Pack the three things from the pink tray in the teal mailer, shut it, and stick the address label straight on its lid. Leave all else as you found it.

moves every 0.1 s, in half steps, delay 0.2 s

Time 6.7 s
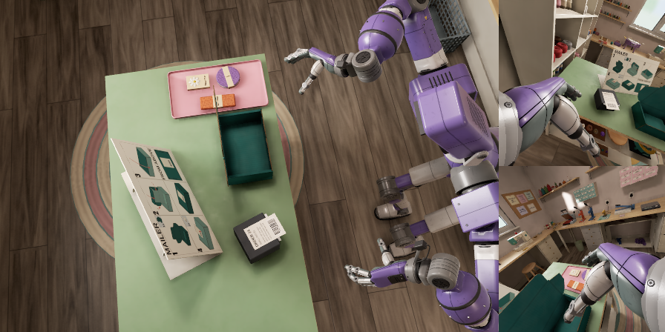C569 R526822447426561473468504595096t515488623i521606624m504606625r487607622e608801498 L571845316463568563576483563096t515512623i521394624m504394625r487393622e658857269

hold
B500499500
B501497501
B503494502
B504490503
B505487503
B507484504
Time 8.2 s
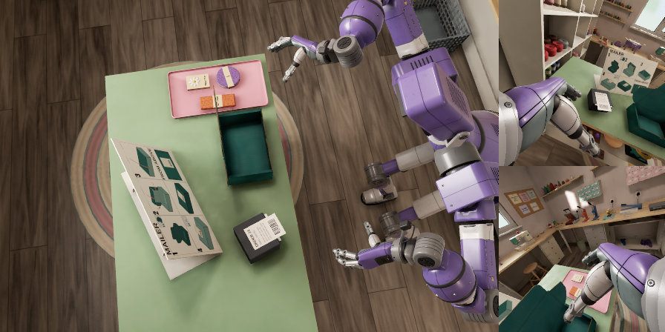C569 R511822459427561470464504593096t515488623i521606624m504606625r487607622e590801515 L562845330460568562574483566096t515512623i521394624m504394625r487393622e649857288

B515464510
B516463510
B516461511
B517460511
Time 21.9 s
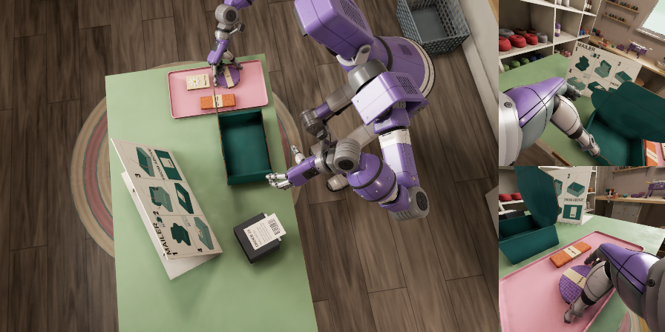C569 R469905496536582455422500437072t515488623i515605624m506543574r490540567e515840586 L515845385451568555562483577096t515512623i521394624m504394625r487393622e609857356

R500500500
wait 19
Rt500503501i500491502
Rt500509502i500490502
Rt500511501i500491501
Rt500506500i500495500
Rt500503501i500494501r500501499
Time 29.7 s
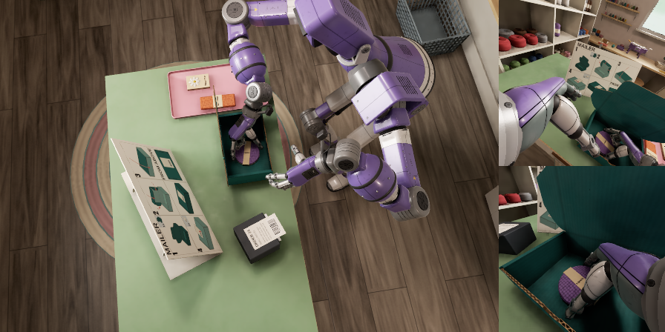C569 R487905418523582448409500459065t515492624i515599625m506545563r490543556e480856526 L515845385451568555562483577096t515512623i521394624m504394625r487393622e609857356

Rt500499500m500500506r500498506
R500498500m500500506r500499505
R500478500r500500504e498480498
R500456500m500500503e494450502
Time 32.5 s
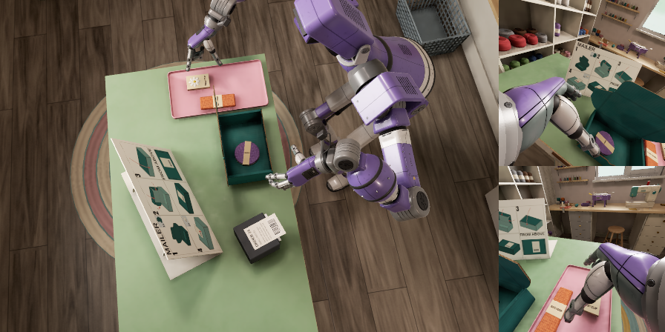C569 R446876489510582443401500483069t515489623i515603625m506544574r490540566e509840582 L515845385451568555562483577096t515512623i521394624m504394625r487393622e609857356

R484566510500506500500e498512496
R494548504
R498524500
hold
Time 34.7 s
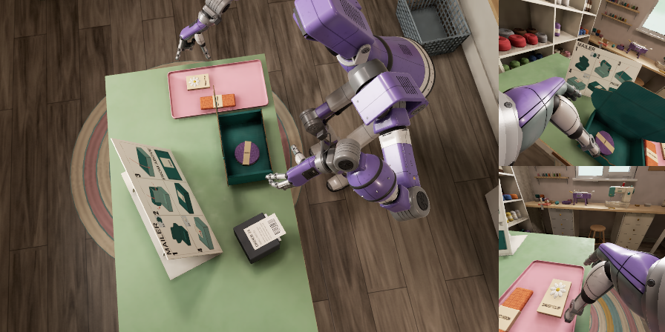C569 R437888508499585447400498498069t515489623i515603625m506544574r490540566e516842587 L515845385451568555562483577096t515512623i521394624m504394625r487393622e609857356

R502504518500504500500
R502504514498504498500e510516506
R502506508e508512504
R502508500496502498500e504506500
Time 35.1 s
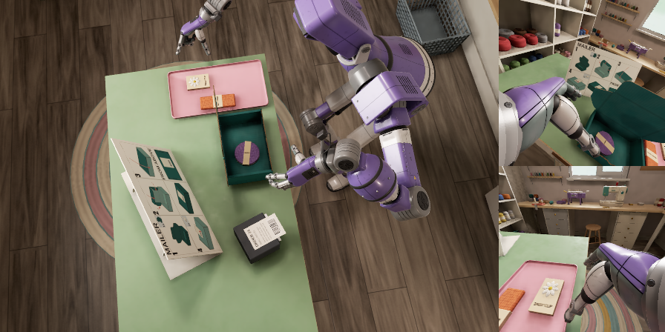C569 R437889513497585447400498502069t515489623i515603625m506544574r490540566e519845589 L515845385451568555562483577096t515512623i521394624m504394625r487393622e609857356

R504508492496500498500e500498500
R506510486496498498500e494494498
R506508480496496498500e490490496
R504506476496494498500e494564492
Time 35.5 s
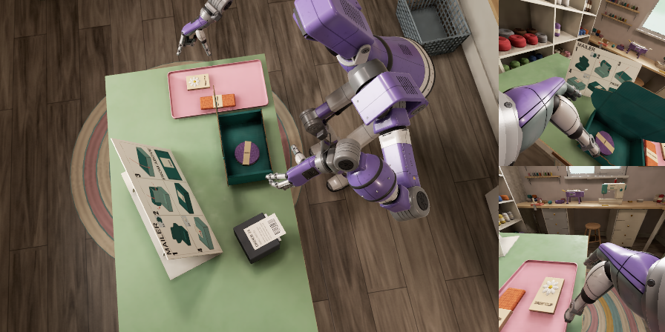C569 R438891511498583445400500502069t515489623i515603625m506544574r490540566e519845589 L515845385451568555562483577096t515512623i521394624m504394625r487393622e609857356

R504506472496494498500e494576490 Le498504500
R506496466496492498500e484498490
R506482456496490500500e478478486 Le504494502
R508500454496490500500
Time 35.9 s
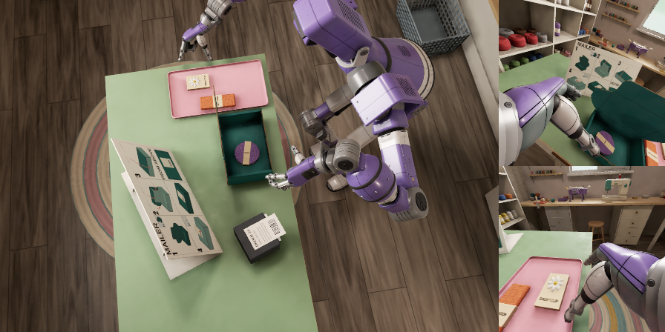C569 R439892507501582443400501499069t515489623i515603625m506544574r490540566e517846588 L515845385451568555562483577096t515512623i521394624m504394625r487393622e610856356

R504504462498492500500
R504498470500492500500e494602486 Le500502500
R504496472500492502500e494604486 Le500502500
R506500474500492500500e494600486 Le500502500
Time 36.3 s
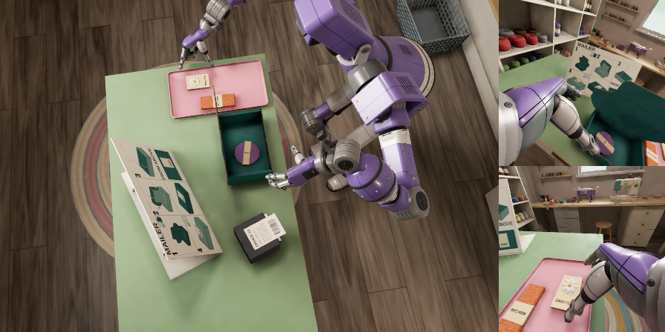C569 R440891499505581442400501492069t515489623i515603625m506544574r490540566e512845585 L515845385451568555562483577096t515512623i521394624m504394625r487393622e609857356

R504496476500494500500e496590486 Le500502500
R502494482500496502500e498584488 Le500502500
R502496486500496502500e500584490 Le500502500
R502498492e502582492 Le500502500
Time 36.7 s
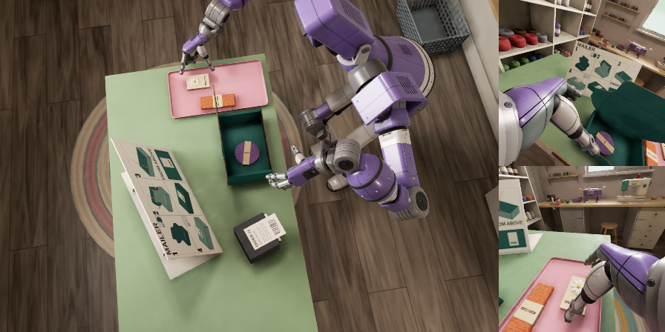C569 R441891494507582443401500488069t515489623i515603625m506544574r490540566e510847583 L515845385451568555562483577096t515512623i521394624m504394625r487393622e609857356

R502498496e506582494 Le500502500
Re496480500
Re508582494
Re508594496
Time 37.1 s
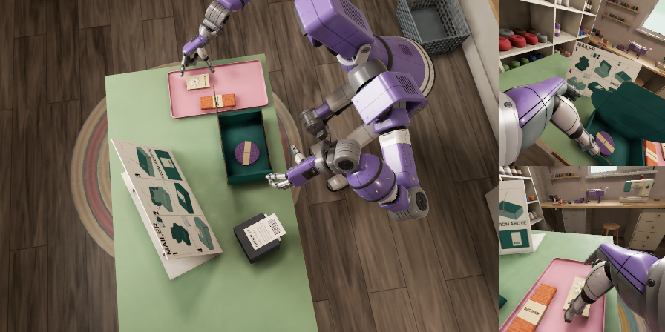C569 R442891492508582443401500486069t515489623i515603625m506544574r490540566e509846582 L515845385451568555562483577096t515512623i521394624m504394625r487393622e609857356

Re508604496
Re508602496
Re508602496
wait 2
R498516498502500500500
R498534498
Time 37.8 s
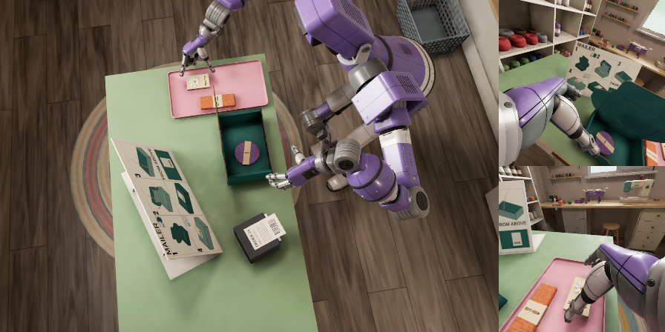C569 R442891492508582443401500487069t515489623i515603625m506544574r490540566e509845582 L515845385451568555562483577096t515512623i521394624m504394625r487393622e609857356

R498542498e490496494
R498542500
R498536500
R500534500
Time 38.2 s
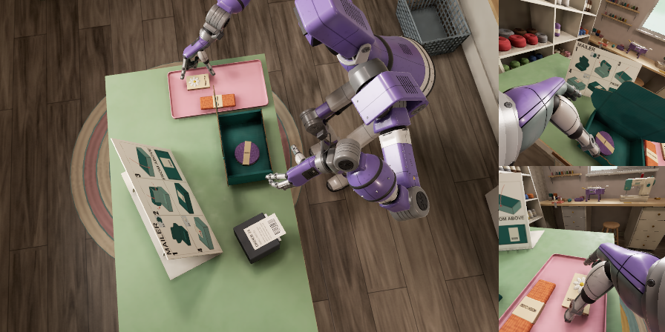C569 R441898492508582443401500486069t515489623i515603625m506544574r490540566e507845581 L515845385451568555562483577096t515512623i521394624m504394625r487393622e609857356

R500528500e492496494
R500524500
R500512500
hold
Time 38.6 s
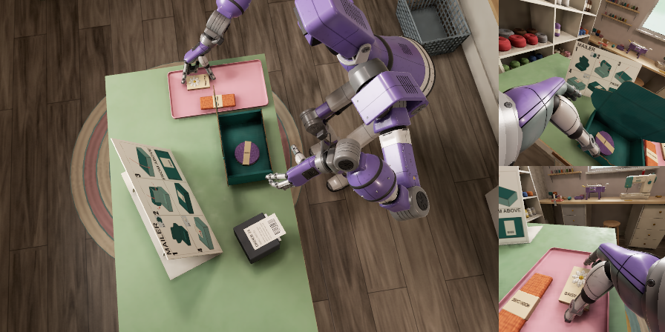C569 R441904492508582443401500486069t515489623i515603625m506544574r490540566e506845580 L515845385451568555562483577096t515512623i521394624m504394625r487393622e609857356

hold
Rt500504501i500497501
Rt500510501i500492501
Rt500512501i500490501
Rt500506502i500496501
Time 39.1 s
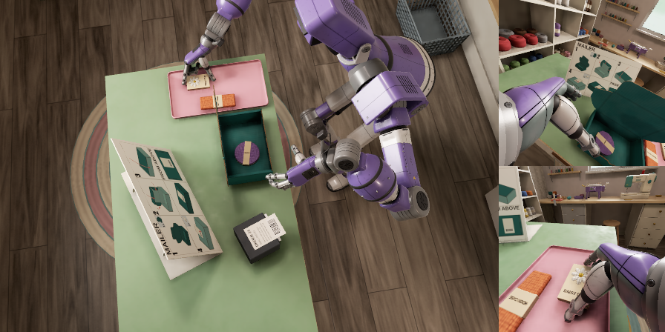C569 R441906492508582443401500487067t515491624i515601625m506544574r490540566e506845580 L515845385451568555562483577096t515512623i521394624m504394625r487393622e609857356

Rt500511503i500491502m500500497r500501498
Rt500517503i501482503r500500497
Rt500517501i501480502m500500497
Rm500500497r500500497
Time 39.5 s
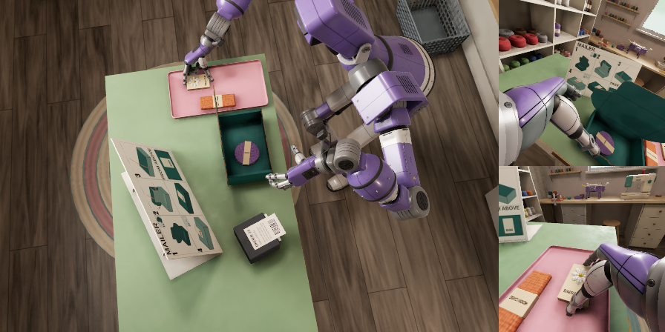C569 R441905492508582443401500487057t515498626i515597626m506544573r490540565e506845580 L515845385451568555562483577096t515512623i521394624m504394625r487393622e609857356

R500498500m500500497r500500497
R500486500t500517501m500500497
R502472498500498500500t500518502m500500497r500501497
R512464496500496500500
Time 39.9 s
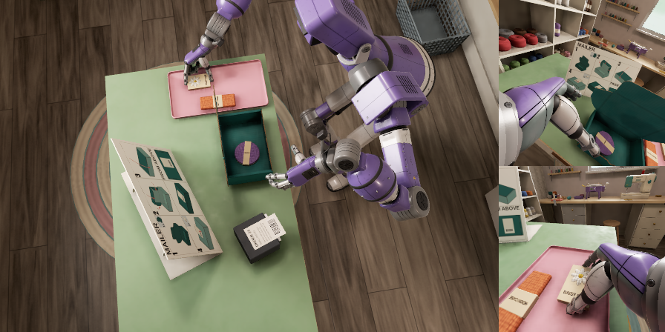C569 R441905492508582443401500487056t515498625i515593627m506544569r490541561e506845580 L515845385451568555562483577096t515512623i521394624m504394625r487393622e609857356

R524462492500494500500t501518502m500500497r500501497
R544456484500488500500
R562452478500484500500
R576450473500480500500m500501498r500501499
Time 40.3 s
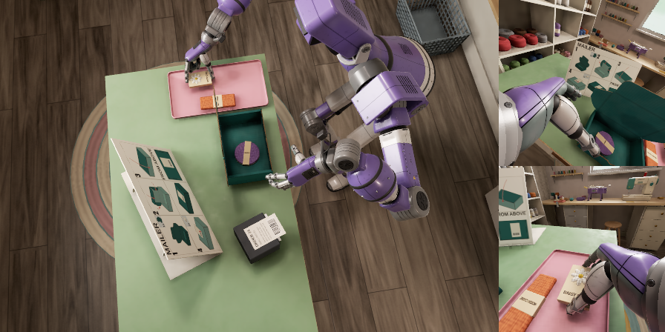C569 R445898491510582444401500483056t515498626i515593627m506544565r490542557e509843582 L515845385451568555562483577096t515512623i521394624m504394625r487393622e609857356

R582450465500476500500
R584454459500474498500
R584462453500472498500
R582470445500472498500
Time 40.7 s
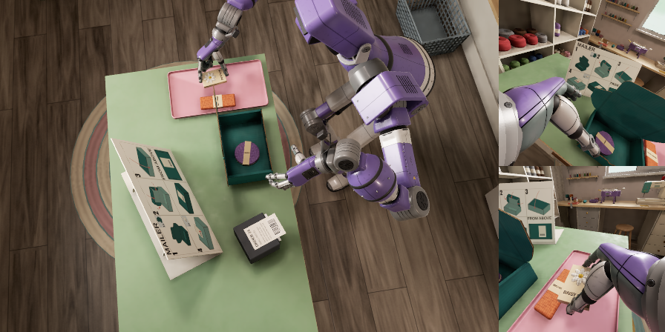C569 R461887485517582446405499469056t515498626i515593627m506545563r490542556e512842585 L515845385451568555562483577096t515512623i521394624m504394625r487393622e609857357

R576476437500472500500
R567482427500474500500
R557488414500476498500
R543494404498478498500
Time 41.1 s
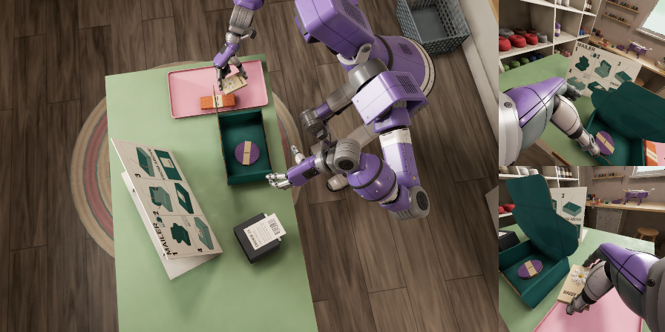C569 R478881473528583451413500450056t515498626i515593627m506545563r490543556e506839580 L515845385451568555562483577096t515512623i521394624m504394625r487393622e609857356

R531498400498480500500
R519502396500488500500
R511502396500494500500
R505504394e447494394
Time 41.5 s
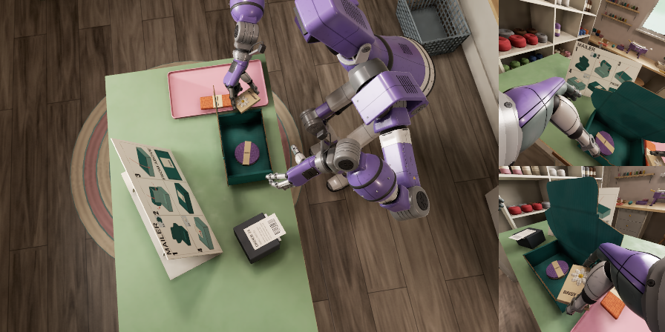C569 R487880455535582455421500438056t515498626i515593627m506545563r490543556e495833567 L515845385451568555562483577096t515512623i521394624m504394625r487393622e609857356

R499506396e457506398
R495506404e467512406
R495506416e477512418
R494502440
